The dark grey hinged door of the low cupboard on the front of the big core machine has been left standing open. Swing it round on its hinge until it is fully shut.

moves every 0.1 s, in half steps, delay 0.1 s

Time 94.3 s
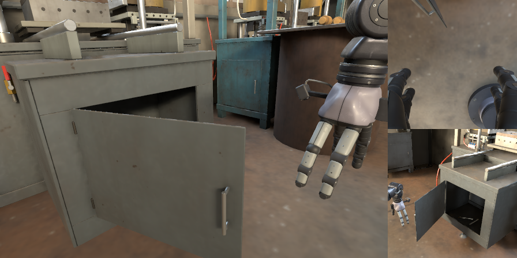C520 R559557340491600501576507565126t518426647i518574647m482574647r482426647e588495330

hold
R500506500
R500520500e500520500
R500536500e500536500
R500546500e500544500
R500544500e500544500
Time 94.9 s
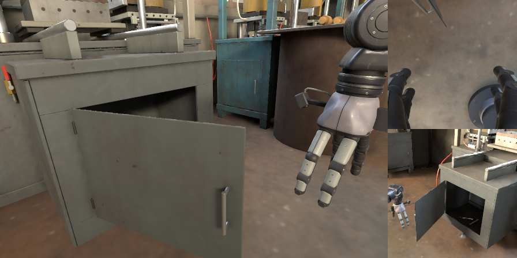C520 R559561340491600501576507565126t518426647i518574647m482574647r482426647e588499330

R500530500e500530500
hold
hold
hold
hold
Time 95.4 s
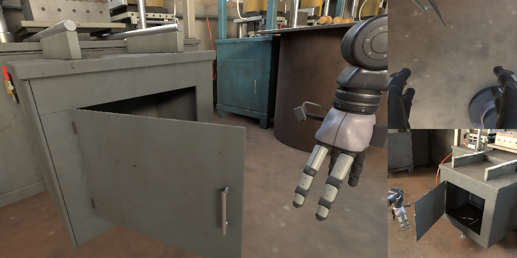C520 R559566340491600501576507565126t518426647i518574647m482574647r482426647e588505330

R488500495502496504500
R473498489504492508500
R455496482509486512500
R443494477511482516500
R431492473513478519500
R419490472515476519500
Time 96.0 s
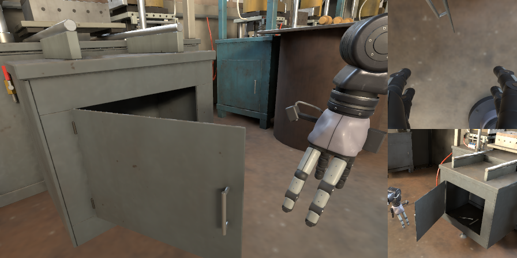C520 R550566337483598505570509571126t518426647i518574647m482574647r482426647e585505326

R415488474517474519500
R409486478519472517500
R409486486521474515500
R404486497523474513500
R404486511522474509500
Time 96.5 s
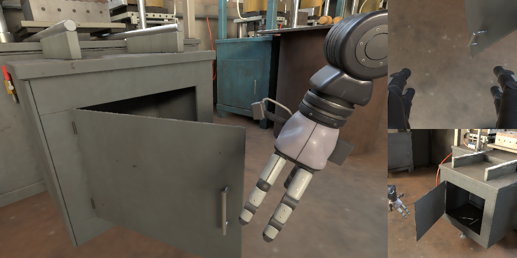C520 R528562331466593514550505587126t518426647i518574647m482574647r482426647e573505317

R405486525524474507500
R418488536522478503500
R432490539520482499500
R450494536516486497500
R469496527512490497500
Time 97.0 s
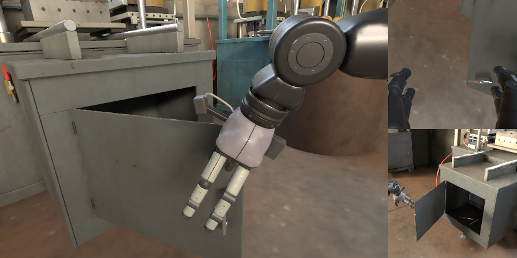C520 R507560337459588523532490594126t518426647i518574647m482574647r482426647e555505318

R485498517506494498500
hold
hold
hold
R504498510
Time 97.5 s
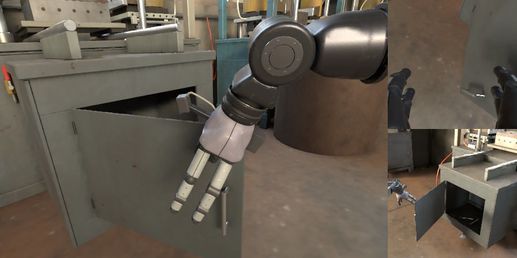C520 R501559342459587527526483595126t518426647i518574647m482574647r482426647e551505320

R509498520
R513500527
R518502531
R520500539
R524500549
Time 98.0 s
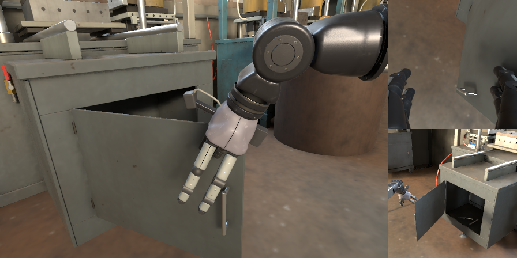C520 R504559348459587526526483595126t518426647i518574647m482572647r482426647e553505325

R527500563
R529498573500502500500m500502499
R530498585
R531500597
R527500605
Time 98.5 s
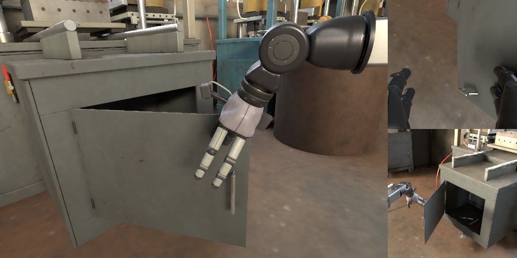C520 R511559366459587527527484595126t518426647i518574647m482572647r482426647e559505339

R521500607
R515500603502502500500
R513500606
R507498606502502502500
R501498604
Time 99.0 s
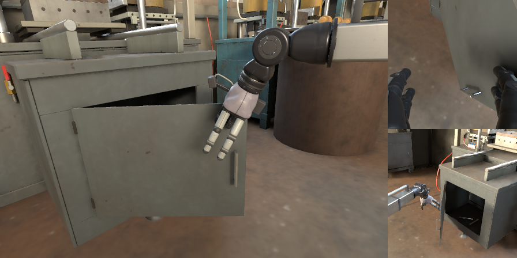C520 R516559393459587527527483595126t518426647i518573647m482574646r482426647e563505362

R495498604
R491500605
R487498605502502502500
R483498603
R475498603
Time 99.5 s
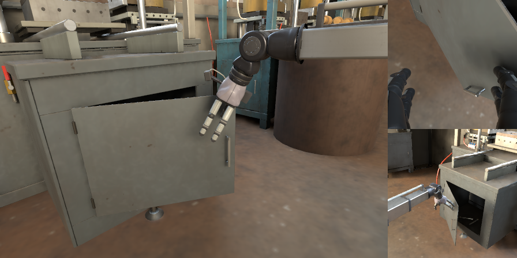C520 R514558420458586528528483594126t518426647i518573647m482574646r482426647e560505386

R471498602502500502500
R467498598
R466498590
R466498578502502502500
R467498570
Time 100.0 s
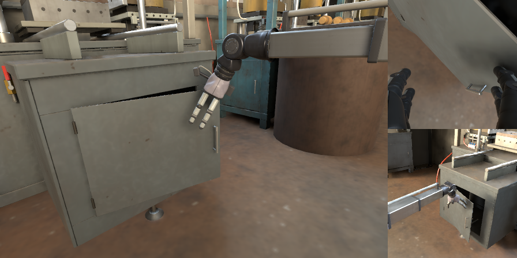C520 R506558445457586529529482594126t518426647i518574647m482574646r482426647e552505410

R467498562
R471500555500500502500
R472498547
R474498541
R476498533
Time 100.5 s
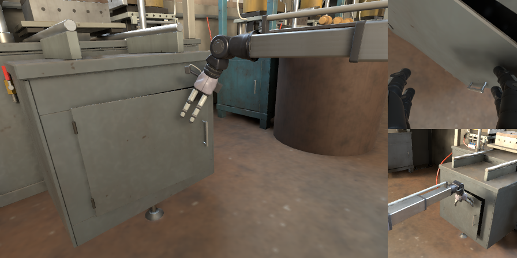C520 R498557460456585530529482594126t518426647i518574647m482574646r482426647e544505424

R479500529
R483500525502500502500
R485498523
R487498517
R489498515
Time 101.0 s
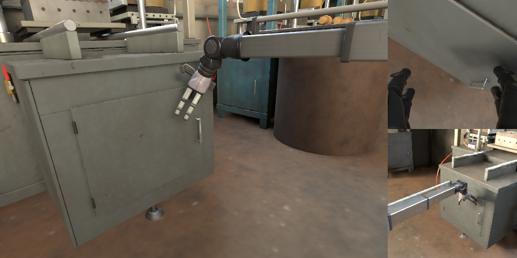C520 R494557466456584530529482594126t518426647i518574647m482574646r482426647e539505431

R492500508
hold
hold
R513500485500500500500
R530500467
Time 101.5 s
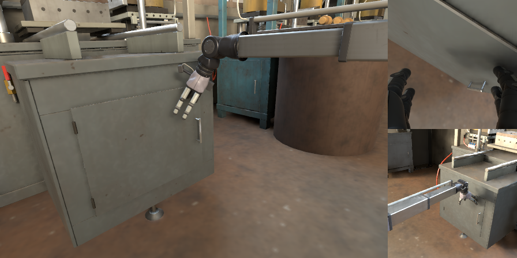C520 R492557468456584531530482594126t518426647i518573647m482574646r482426647e538505433

R549500442
R561500429
R568500423
R568500423
R555500435
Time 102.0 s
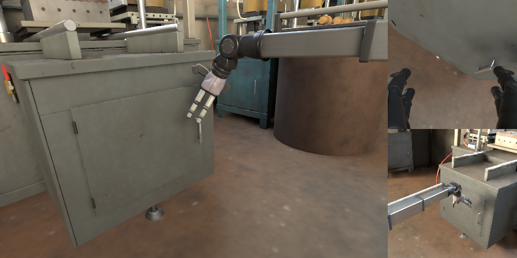C520 R506557452456584531530482594126t518426647i518574647m482574646r482426647e551505419

R538500456
R521502477
hold
hold
hold
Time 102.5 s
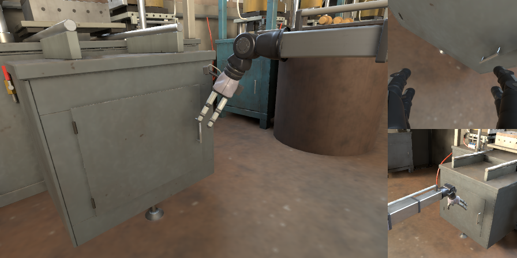C520 R513557444456584531530482594126t518426647i518574647m482574646r482426647e560505408

R500500500
hold
hold
hold
hold
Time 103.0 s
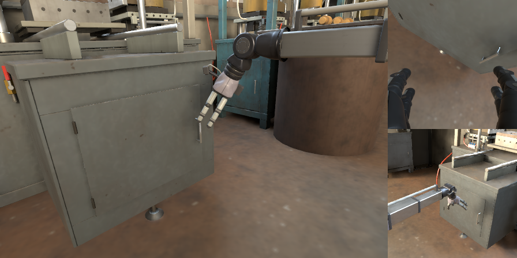C520 R513557444456584531530482594126t518426647i518574647m482574646r482426647e559505409

hold
hold
hold
hold
hold
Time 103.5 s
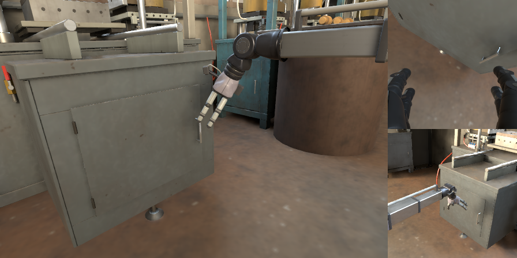C520 R513557444456584531530482594126t518426647i518574647m482574646r482426647e559505409

done
